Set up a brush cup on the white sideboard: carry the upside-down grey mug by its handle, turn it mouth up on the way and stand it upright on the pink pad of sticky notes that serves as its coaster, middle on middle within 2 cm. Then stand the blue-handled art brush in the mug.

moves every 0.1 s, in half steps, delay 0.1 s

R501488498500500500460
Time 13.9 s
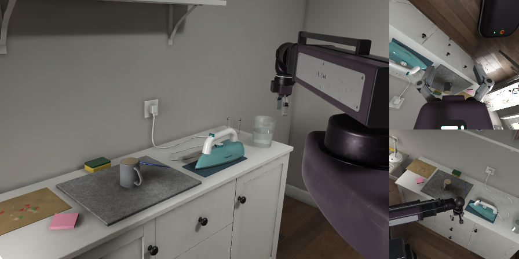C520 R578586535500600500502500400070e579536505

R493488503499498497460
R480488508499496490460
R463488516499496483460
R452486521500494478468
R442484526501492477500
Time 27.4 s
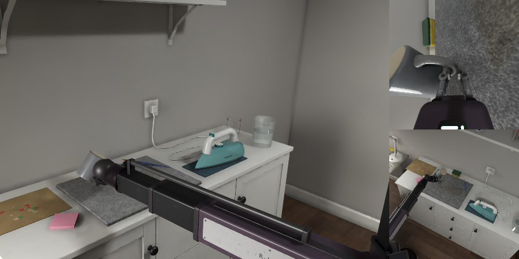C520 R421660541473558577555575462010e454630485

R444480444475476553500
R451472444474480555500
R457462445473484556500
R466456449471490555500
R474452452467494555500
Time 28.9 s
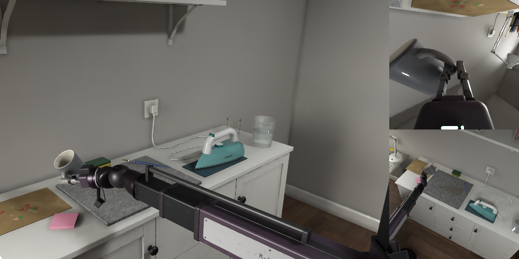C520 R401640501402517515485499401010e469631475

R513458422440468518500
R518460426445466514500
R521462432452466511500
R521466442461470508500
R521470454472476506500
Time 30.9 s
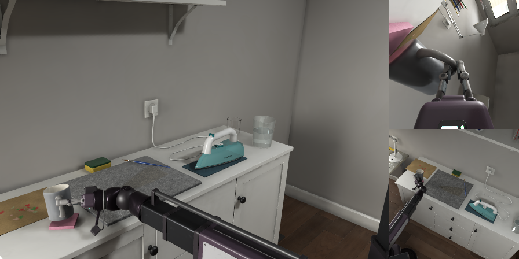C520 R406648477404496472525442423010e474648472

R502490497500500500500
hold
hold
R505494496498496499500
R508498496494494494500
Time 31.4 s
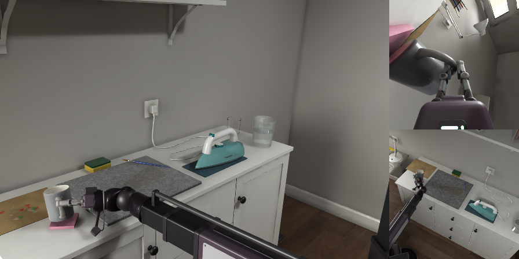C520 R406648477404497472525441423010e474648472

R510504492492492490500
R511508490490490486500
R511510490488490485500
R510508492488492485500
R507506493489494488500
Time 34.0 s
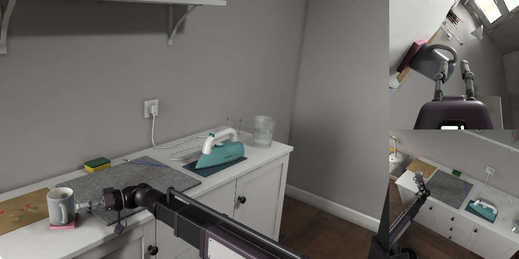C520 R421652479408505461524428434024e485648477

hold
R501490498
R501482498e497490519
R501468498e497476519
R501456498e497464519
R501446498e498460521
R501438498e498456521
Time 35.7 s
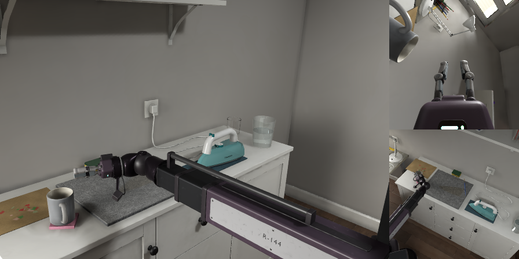C520 R420622479408503461525428435024e485619477

R501442498e496456524
R501446498e496456524
R502454497e496456524
R502466497e496470524
Re496488524
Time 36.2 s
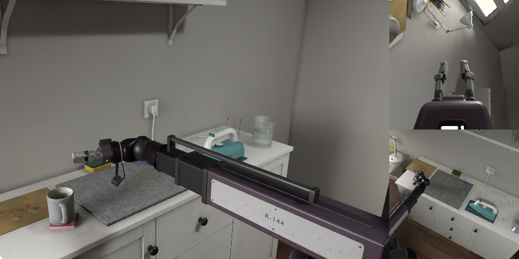C520 R420610479408504461524428435024e485607477

hold
hold
hold
R497500512494500491511
R491512525487500480500
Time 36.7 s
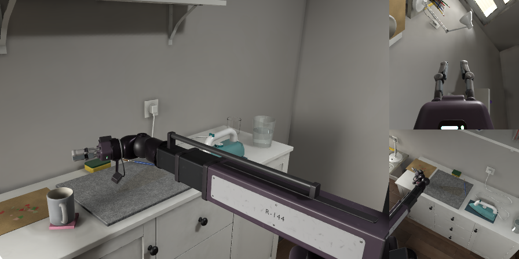C520 R420609479408505461523428435024e485605477

R486522536481502471500
R485528545475504465500
R485534555471506457500
R485540562469508453500
R488542569468512450500
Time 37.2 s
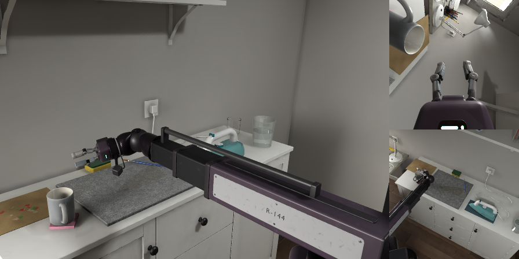C520 R416618492411524461496411454035e479605488

R491542573466518446500
R495544580465524444500
R499544585466528442500
R503542590466532442500
R506540593466538442500
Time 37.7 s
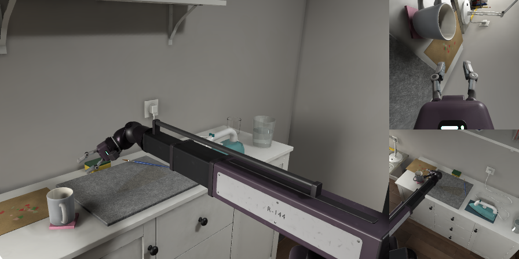C520 R415633514423553464447416490035e471605507

R512538599469544441500
R517536602472546441500
R521530602475550443500
R525526605477556444500
R529522605480560446500
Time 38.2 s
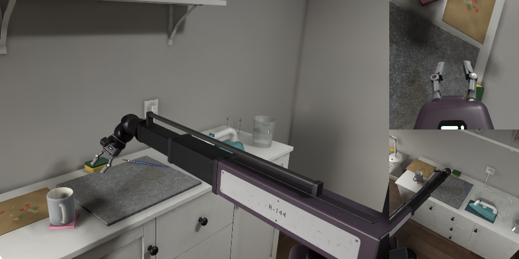C520 R419646541445579473419457540035e463605529

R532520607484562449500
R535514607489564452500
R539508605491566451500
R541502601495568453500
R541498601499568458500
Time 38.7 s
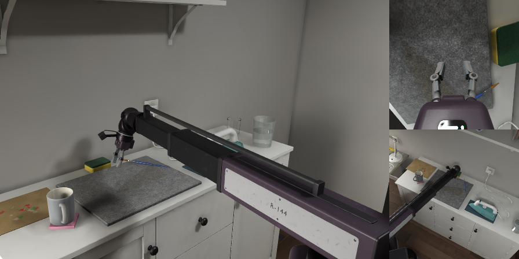C520 R429654570475596485448499585035e458605551

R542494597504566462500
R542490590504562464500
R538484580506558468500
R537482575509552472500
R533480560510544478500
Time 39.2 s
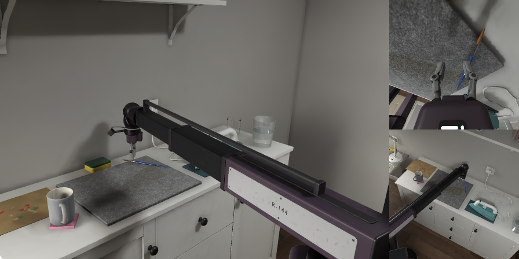C520 R440656595502600494505506600035e455605572

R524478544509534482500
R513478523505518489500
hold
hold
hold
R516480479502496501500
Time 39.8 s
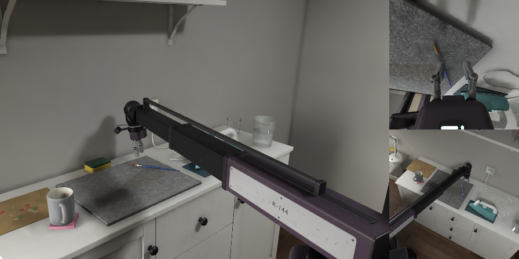C520 R445656603512599497525500597035e454605580

R532480459500490500500
R540478450500488500500
R537480455500488500500
R523482472
R509480489
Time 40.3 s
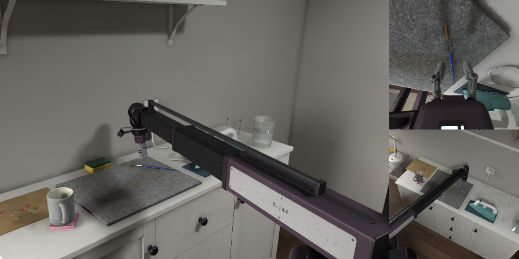C520 R452656594512599498518500598035e460605570

hold
hold
R501482498
R501492498e498510525
R501508498e500526526
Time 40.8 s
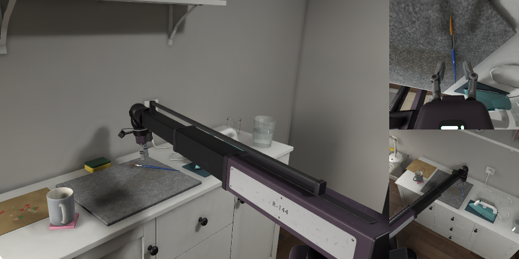C520 R453656593512599498517500599035e461605569

R501520498e500540526
R501524498e500542526
R501518498e500536526
R501502498e500520526
hold
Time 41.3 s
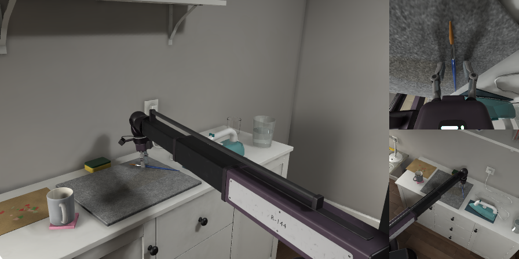C520 R452665593512599498517500599035e461614569

hold
hold
hold
R501480498502500501465
hold
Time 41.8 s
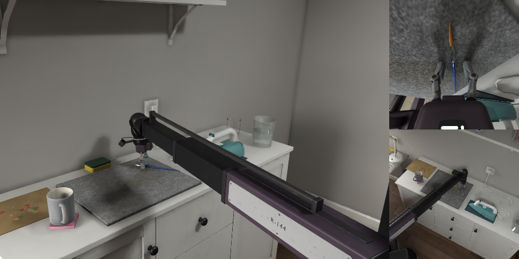C520 R452666593512599498517500599035e461615569

hold
hold
R503482499500500500500
hold
hold
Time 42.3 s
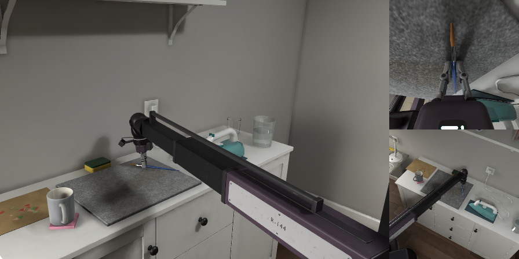C520 R452666593512599498517500599008e461615569

hold
R503478499
R503468499e497486527
R501452498e497470527
R501438498e497460527
R501436498e497456527
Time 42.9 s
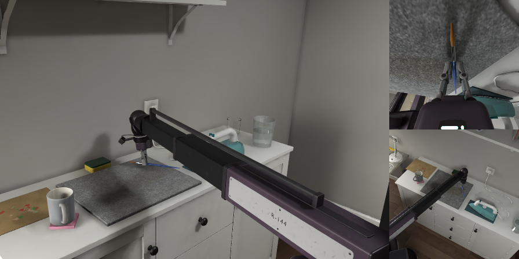C520 R452662593512599498517500599008e461612569

R501446498e497466527
R501464498
hold
hold
R498482463491504503500
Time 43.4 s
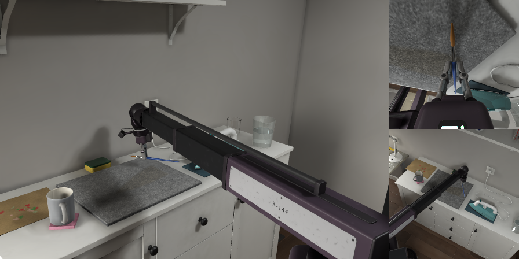C520 R452656593512599498517500599008e461605569

R492480425478510507500
R485476395470512509500
R482472378465512513500
R475468364461510520500
R467460357459506526500
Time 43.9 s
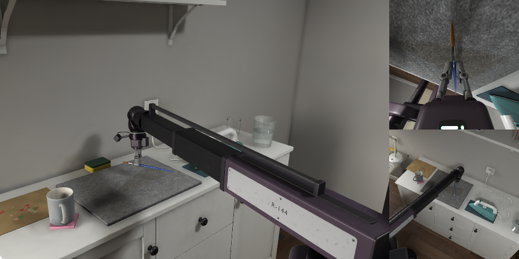C520 R448655569502597475524524594008e462605559

R461454355459502533500
R456446356460498539500
R453438359465496546500
R455432365469496551500
R454424374473494559500
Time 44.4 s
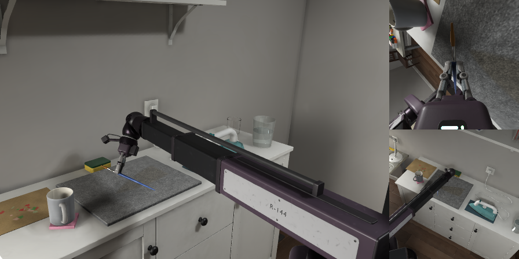C520 R436646532471578445508560580008e466605537

R453418383479494565500
R456414392486498569500
R459410402490502570500
R465406415494508570500
R470406425497512570500
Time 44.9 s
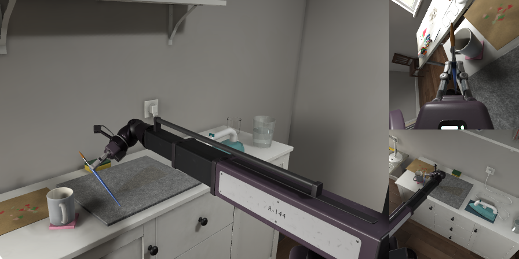C520 R423627503436542435468562571008e471605514

R477406437502518566500
R480408451504524563500
R483416465508528558500
R484426477514532552500
R486440488519536541500
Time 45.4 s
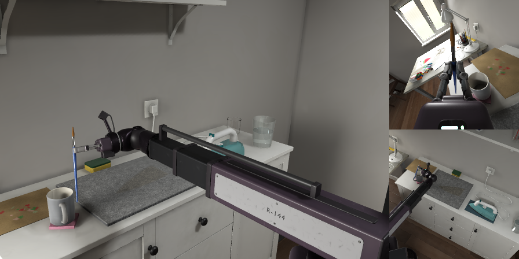C520 R417607490413502451455535582008e477605493

R489454495522540531500
R491470499525538521500
R488482500526534512500
R486498500525528502500
R481510500522522493500
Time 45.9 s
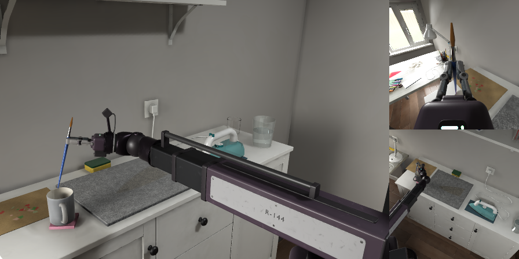C520 R413601489403489480479507598008e480605479

R473524497514512483500
R467538492508504474500
R464548493505500467500
R462554492505500463500
R462556492506500461500
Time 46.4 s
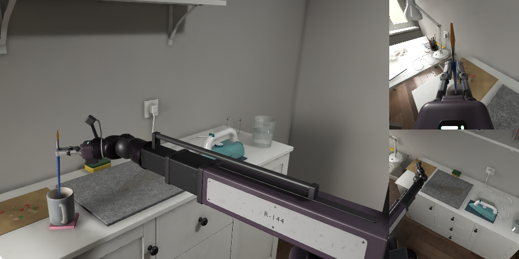C520 R404612489402511487487501599007e474605475

R462556492506500461500
R464552493505500463500
R468546494506500466500
R477534495504500472500
R484522495503500481500
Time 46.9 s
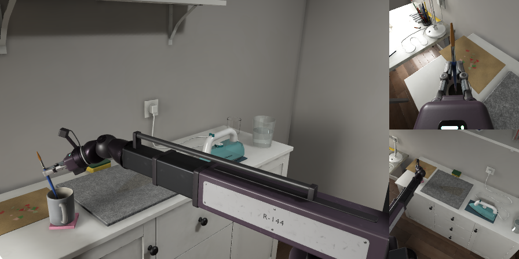C520 R394627487410543488487500599007e460605475

R491512496502500487500
R495504497501500491500
hold
hold
R501492498
hold
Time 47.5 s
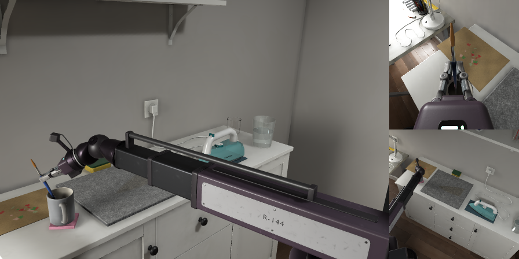C520 R392631487415551489487501599008e455605474

R501492498500500500524
hold
hold
hold
hold
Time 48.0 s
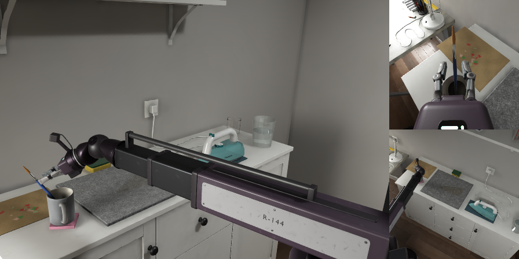C520 R392631487415551489487501599032e455605474

hold
R504492498
R516492501
R532492502
R556490506
R577492510
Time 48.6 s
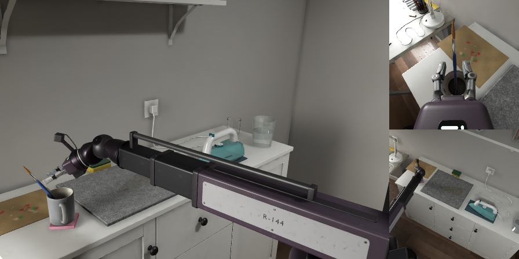C520 R396631488415551489487501599032e458605475

R593492511
R598492511
R583492509
R559492508
R531492504
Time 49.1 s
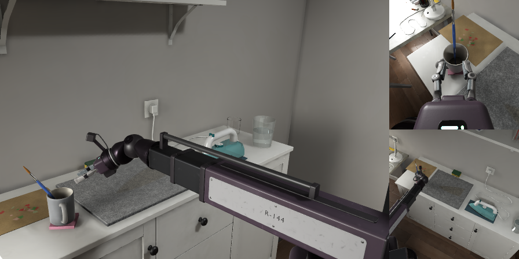C520 R419631491415551489487501599032e479605475

R510492499
hold
hold
hold
hold
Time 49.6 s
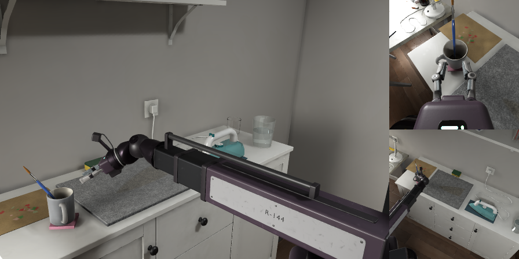C520 R422631491415551489487501599032e483605476

hold
hold
hold
hold
hold
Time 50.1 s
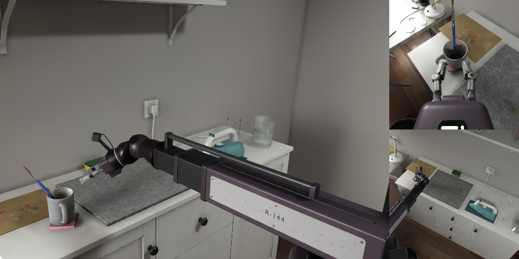C520 R422631491415551489487501599032e483605476

done
